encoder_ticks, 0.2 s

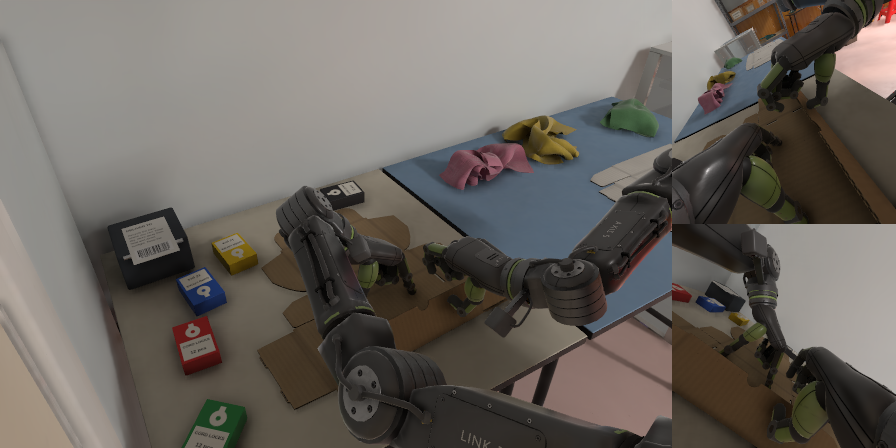R joints 75 14 -100 111 5 -90 100, 497 48 53, 50 8 -86, 86 6 51, 25, tips 17 19 106, 17 74 108, 6 44 74, -10 41 66, -21 39 59. L joints 62 13 -35 48 77 -98 -63, 550 109 13, -22 -2 -98, -2 100 -2, 71, tips 13 14 122, 14 -100 125, 7 -44 63, -10 -43 57, -22 -41 51. Torso joints 285. Base. Camera 71 495 616, 69 -42 -59, -54 -84 -3
2905,2210,911,3316,2099,1019,3190,25,17,19,106,17,74,108,6,44,74,-10,41,66,-21,39,59,2753,2199,1653,2590,2926,933,1330,71,13,14,122,14,-100,125,7,-44,63,-10,-43,57,-22,-41,51,285,0,0,2048

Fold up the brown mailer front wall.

2897,2218,911,3279,2099,1019,3186,23,15,21,105,17,74,108,6,44,74,-10,41,66,-21,39,59,2740,2195,1646,2579,2920,938,1323,56,15,-3,126,15,-91,128,7,-45,63,-10,-43,56,-21,-41,51,284,0,0,2048
